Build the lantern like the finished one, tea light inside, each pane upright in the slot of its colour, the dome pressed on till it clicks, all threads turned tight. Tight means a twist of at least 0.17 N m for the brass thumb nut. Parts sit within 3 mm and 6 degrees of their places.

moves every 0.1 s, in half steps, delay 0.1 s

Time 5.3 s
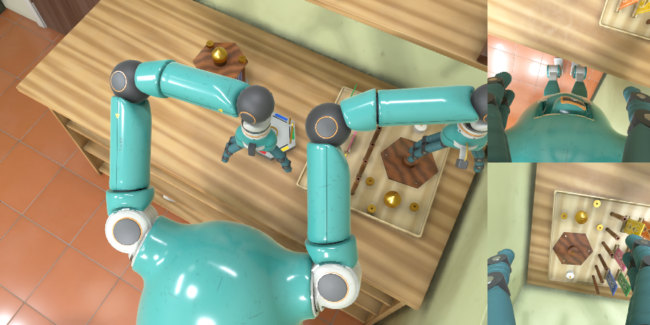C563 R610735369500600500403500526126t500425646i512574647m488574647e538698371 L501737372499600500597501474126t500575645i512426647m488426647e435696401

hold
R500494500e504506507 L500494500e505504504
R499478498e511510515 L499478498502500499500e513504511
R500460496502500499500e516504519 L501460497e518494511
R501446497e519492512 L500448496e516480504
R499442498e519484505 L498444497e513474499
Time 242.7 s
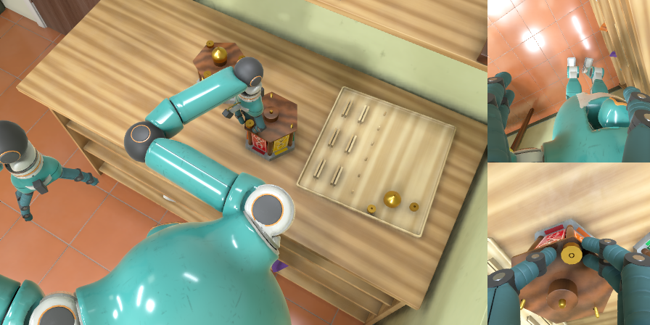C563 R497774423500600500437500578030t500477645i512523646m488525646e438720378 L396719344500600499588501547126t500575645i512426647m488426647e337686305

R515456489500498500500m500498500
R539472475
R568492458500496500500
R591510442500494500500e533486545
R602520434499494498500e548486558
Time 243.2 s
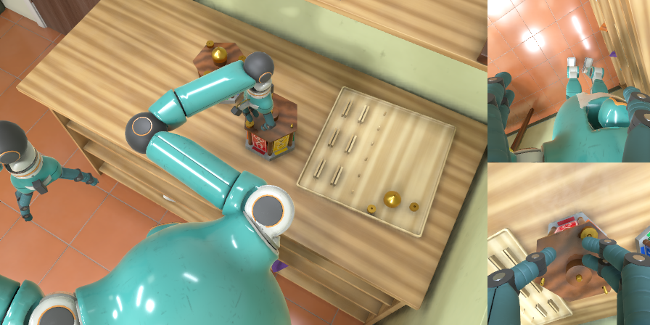C563 R511769414499600500435499576029t500477645i512523646m488523646e443715384 L396719344500600499588501547126t500575645i512426647m488426647e337686305

R607528429499494498500e564494570
R607534429499494498500e579500577
R606538432499494498500e595504579
R602542434499494498500
R602542434499494498500
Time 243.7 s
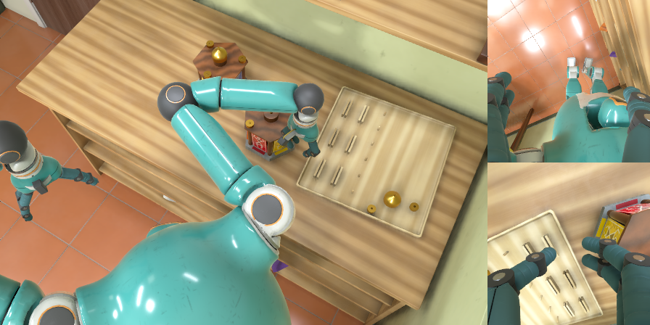C563 R537777397499600500431500572029t500477645i512523646m488523646e466715405 L396719344500600499588500547126t500575645i512426647m488426647e337686305

R604542433499494498500
R604542433499492498500
R603544431499492498500
R603544431502494499500
R604542433502494499500
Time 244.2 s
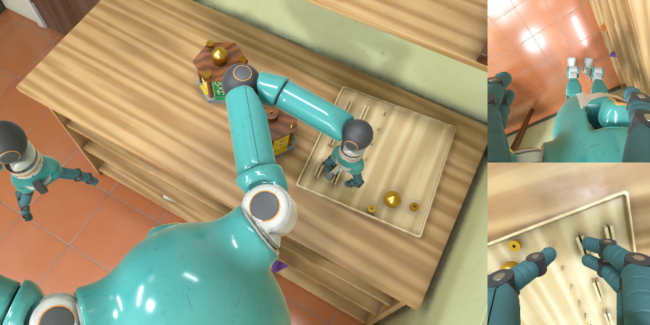C563 R565789379499600500427500568029t500477645i512523646m488523646e506723417 L396719344500600499588500547126t500575645i512426647m488426647e337686305

R590538441499494498500
R566528455499496498500
R538516473
R516506491
hold
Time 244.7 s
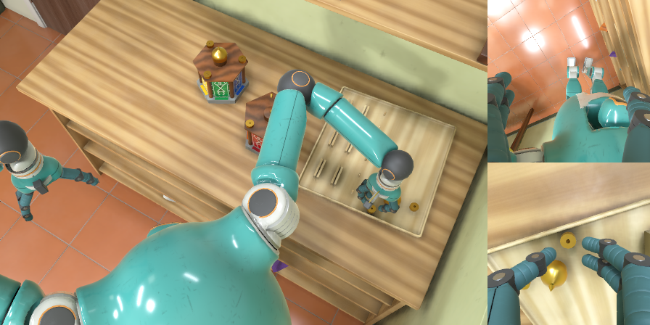C563 R583797367500600500424500566029t500477645i512523646m488523646e527727415 L396719344500600499588501547126t500575645i512426647m488426647e337686305

hold
R500500500
R500504500t500501500i500499500m500499500
R498514501t500508498i500494499m500494499
R499528503t500503500i500498500m500498500
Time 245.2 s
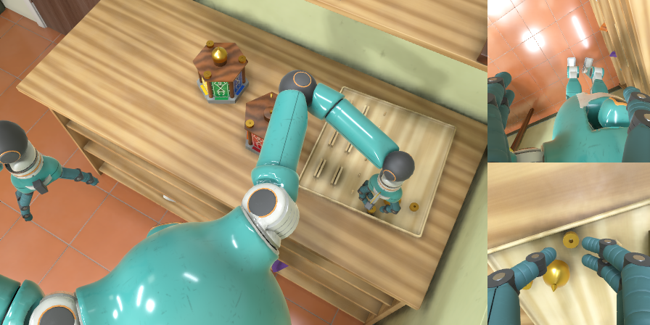C563 R583798368500600500424500566026t500478645i512522646m488522646e527727415 L396719344500600499588501547126t500575645i512426647m488426647e337686305

R499540503t500510497i500492498m500492498
R500540500t500496502i500502501m500502501
R499530498
R500518500t500493502
hold
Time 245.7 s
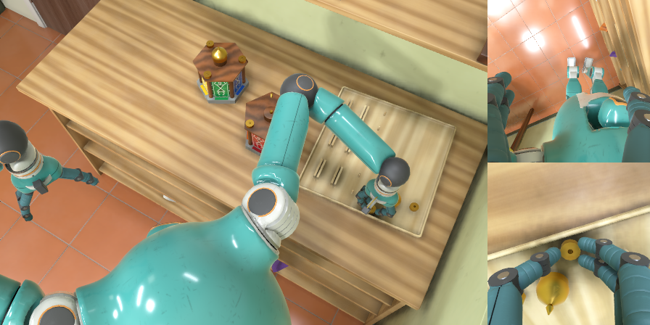C563 R583806368500600500424500566024t500479645i512521646m488520647e528730415 L396719344500600499588501547126t500575645i512426647m488426647e337686305

hold
hold
Rt500504500i500496500m500495500
Rt500505500i500495500
Rt500505500i500495500m500494500
Rt500505500i500495500m500494500
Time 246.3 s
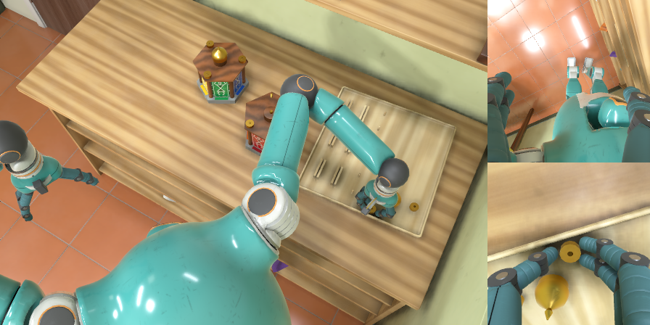C563 R583807368500600500424500566020t500480645i512518647m488518647e528730415 L396719344500600499588501547126t500575645i512426647m488426647e337686305

Rt500501500i500495500m500494500
Rt500503499i500498499m500497499
Rt500509496i500494497m500494497
Rt500515494i500491496m500491496
R500498500t500516493i500489496m500489495
